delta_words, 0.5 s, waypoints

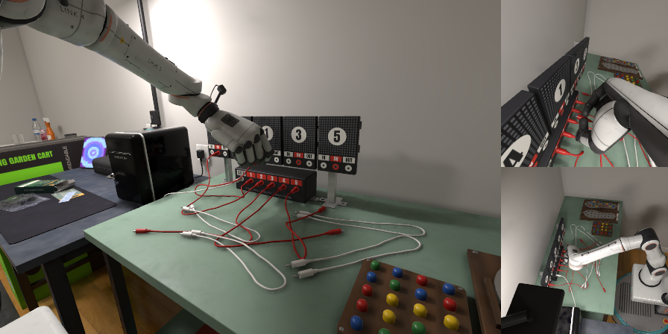R 9 196 704, 27 90 35, 78 1 -63, 0, tips 25 53 155, 27 79 157, 9 64 89, -14 61 79, -31 60 72. Base. Camera 1097, -2 28 96, 100 6 0

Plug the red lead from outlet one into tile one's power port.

R right 13 down 6 away 17 tipaway 0t500504498i500495497m500500500r500500500l501500500 B500500500
